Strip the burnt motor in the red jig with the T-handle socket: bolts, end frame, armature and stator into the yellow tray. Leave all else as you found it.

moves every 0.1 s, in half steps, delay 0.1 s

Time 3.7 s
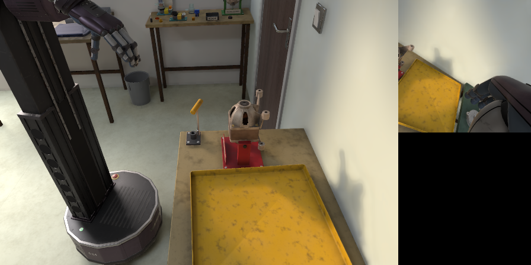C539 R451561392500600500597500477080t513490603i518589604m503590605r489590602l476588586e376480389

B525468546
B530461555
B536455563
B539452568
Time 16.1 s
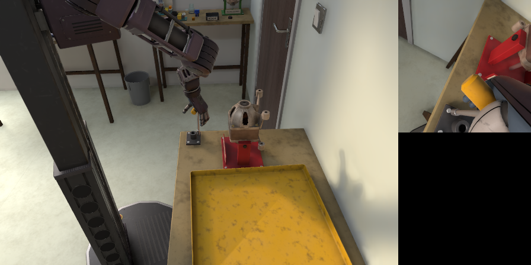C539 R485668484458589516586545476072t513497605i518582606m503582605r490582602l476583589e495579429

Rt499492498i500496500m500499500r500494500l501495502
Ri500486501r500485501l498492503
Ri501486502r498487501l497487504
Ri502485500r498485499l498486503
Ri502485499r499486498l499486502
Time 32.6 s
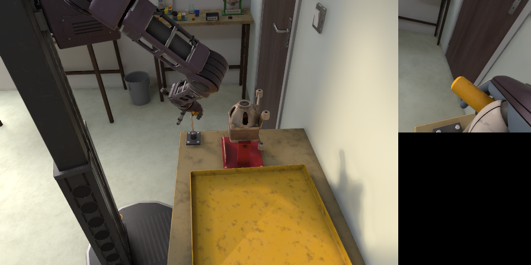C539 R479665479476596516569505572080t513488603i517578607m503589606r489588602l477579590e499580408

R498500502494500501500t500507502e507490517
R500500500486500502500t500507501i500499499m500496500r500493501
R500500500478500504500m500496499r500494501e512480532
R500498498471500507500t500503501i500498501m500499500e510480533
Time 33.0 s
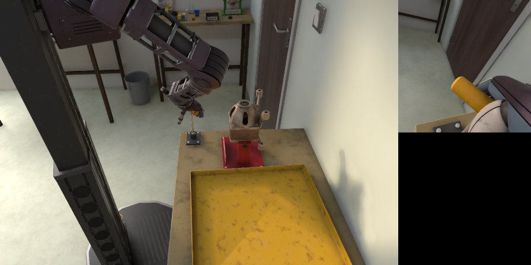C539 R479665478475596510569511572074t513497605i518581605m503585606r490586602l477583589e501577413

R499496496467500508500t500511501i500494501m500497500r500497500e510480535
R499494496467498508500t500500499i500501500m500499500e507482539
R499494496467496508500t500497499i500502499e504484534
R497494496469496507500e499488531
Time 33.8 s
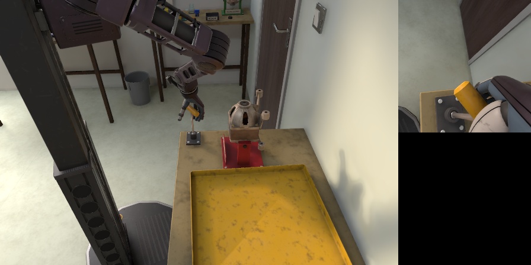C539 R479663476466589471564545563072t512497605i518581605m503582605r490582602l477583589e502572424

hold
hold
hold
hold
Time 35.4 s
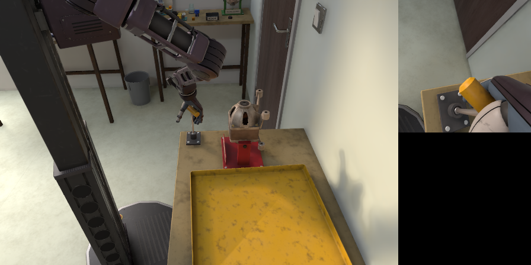C539 R478665475463589474569545556072t512497605i518581605m503582605r490582602l477583589e499577421

hold
hold
hold
hold
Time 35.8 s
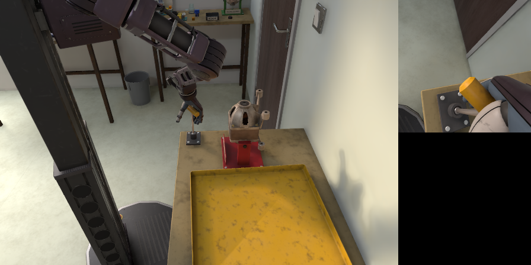C539 R478665475463589474569545556072t512497605i518581605m503582605r490582602l477583589e499577421

hold
Rt499493498i500491500m500499500r500490500l500492503
Ri500485501r499485501l497488504
Rt499494499i502491502r497489502l497486504
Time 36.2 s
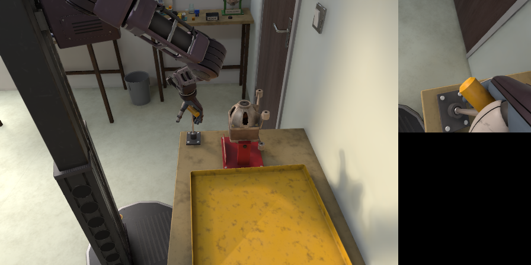C539 R478665475463589474569545556072t512493604i518576605m504582605r490576602l476578590e499577421

Ri502485499r498486499l498486503
Ri501485498r500486498l500486501
Ri500485498r501486497l502487500
Ri499486496r502487496l504488499
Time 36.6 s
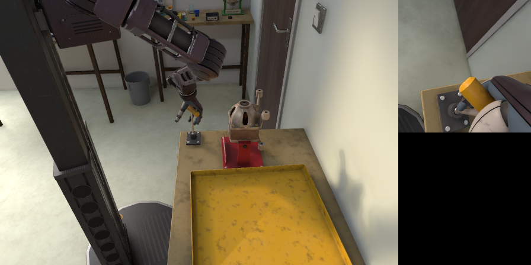C539 R478665475463589474569545556067t511489603i519557605m504581605r488558602l474560594e499577421

Ri499487495r502487495l504488498
Ri498487494r502488494l504489497
Ri498488493r501488493l504489496
Ri499488493r501489492l505489495
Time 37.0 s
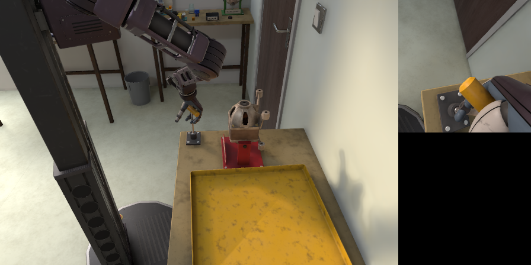C539 R478665475463589474569545556059t511489603i517541599m504581605r490542595l479545591e499577421

Ri499489492r502490492l504490495
Ri500492493r501491491l504490494
Ri499495494r501492491l504491493
Ri499497495r501492490l504493493
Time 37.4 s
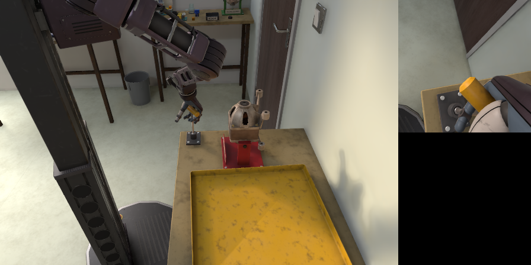C539 R478665475463589474569545556052t511489603i516528589m504581605r492529585l483532585e499577421

Ri499498496r501493490l503495495
Ri500499496r501494490l503497495
Ri500499496r501496491l502498496
Ri500500496r500498493l502499497
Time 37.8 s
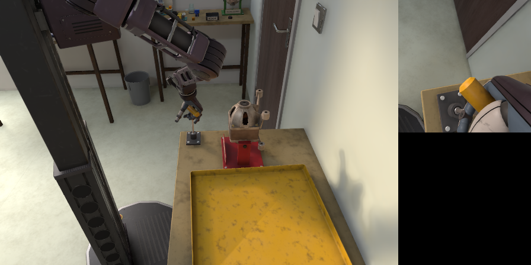C539 R478665475463589474569545556051t511490603i516525584m504581605r493521572l485524577e499577421

Ri500500496r500500494l502500497
Ri500500496r500500495l502500497
Ri500500496r500501495l502500497
Ri500500496r500501495l502500496
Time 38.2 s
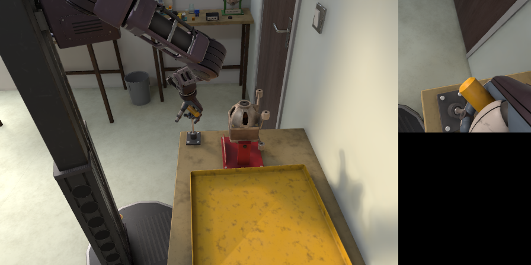C539 R478665475463589474569545556051t511490603i516525578m504581605r493521565l485523573e499577421

Ri500500496l502500496
Ri500500496r499502496l502500496
Ri500500496r499502496l502500496
Ri500500496r499502496l502500496
Ri500501496r500502496l502500496
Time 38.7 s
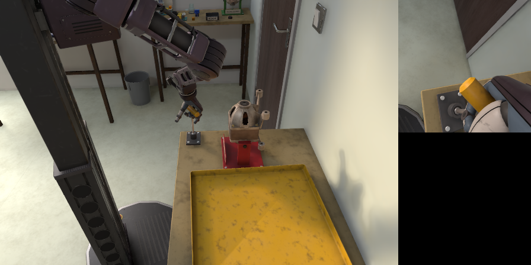C539 R478665475463589474569545556051t511489603i516525571m504581605r493523558l485522567e499577421

Ri500501496r500502497l502501496
Ri500501496r500502497l501501496
R498496502i500501496r499503497l501501496
R498490500i500501496l501501496
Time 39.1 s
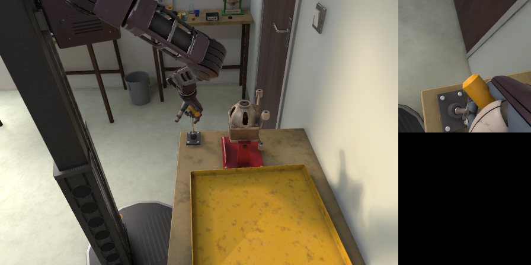C539 R478665475463589474569545556051t511489603i516526566m504581605r493526555l485523562e499577421

R498480500i501502497r498503497l501500495
R500470502500502500500i501502497l501500495
R500456502500506500500i500502497r499503497l501500494
R502444502500510500500i500502497l502500494
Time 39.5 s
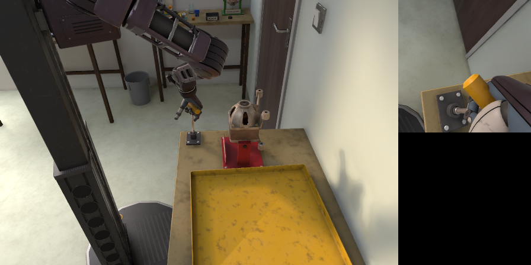C539 R478660475462589475570545555053t511489603i517528562m504581605r492527553l484524557e502575419

R509430503500522500500i500502497l502501494
R511418504500534500500e527464489
R517408503500544500500e534446498
R521404504498552500500e538428510
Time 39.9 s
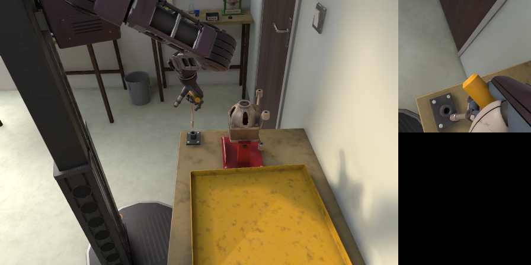C539 R480645476458589483579545541054t511489603i517531558m504581605r492527552l485525553e508566416

R531402503498558500500e541410513
R539402501500560500500e539396512
R546408496500558500500e532392507
R556412492498556500500e525386502
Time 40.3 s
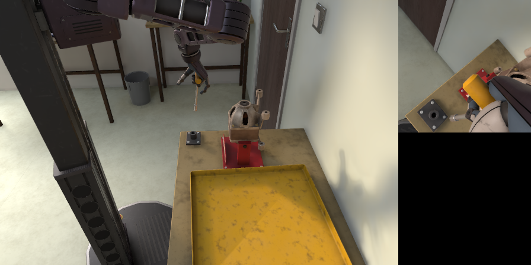C539 R487624476455589502589545505054t511489603i517531558m504581605r492527552l485525553e516546418

R557422490498552500500e516396497
R553436491500544500500e508416490
R541452493500532500500
R528470495500520500500
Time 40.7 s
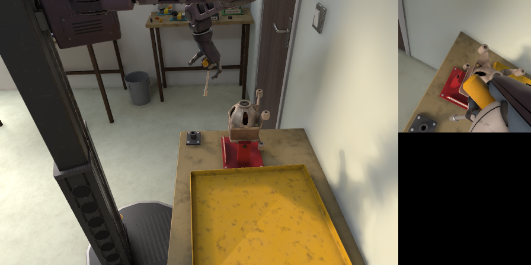C539 R499609475458589517585545474054t511489603i517531558m504581605r492527552l485525553e518528416

R512484498498510500500
Re499484504
R498498502
hold
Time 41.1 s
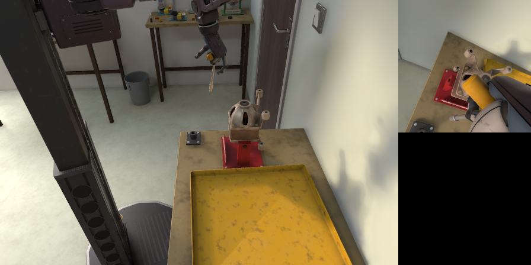C539 R502606474459589519583545468054t511489603i517531558m504581605r492527552l485525553e518526416

hold
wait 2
R496500501
hold
hold
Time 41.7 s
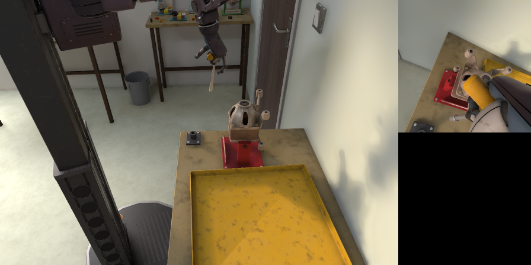C539 R502606474459589519583545468054t511489603i517531558m504581605r492527552l485525553e518526416

R502498500499502496500
R508496497499502494500
R519494491499500492500
R532494486498500490500
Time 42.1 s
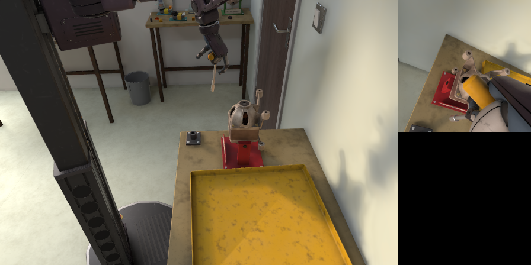C539 R505606473462591519584542467054t511489603i517531558m504581605r492527552l485525553e518525415

R546498482498502490500
R550502481499502492500
R542512485501500492500
R531522489501500492500
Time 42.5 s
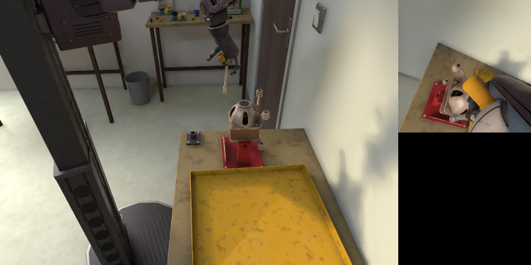C539 R515607469468593519587537466054t511489603i517531558m504581605r492527552l485525553e519525410

R515534493499502494500
R502540498499502496500
R496540501499500496500e498520514
R494534501499500496500
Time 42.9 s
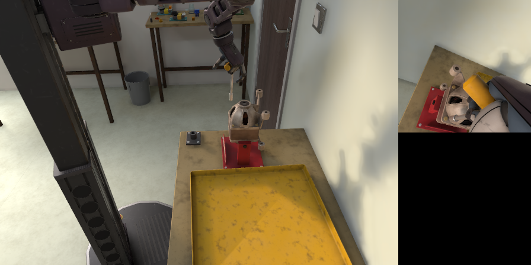C539 R517615468471594519588534466054t511489603i517531558m504581605r492527552l485525553e519530411

R494522503
R496514501500500498500
R496506501
hold
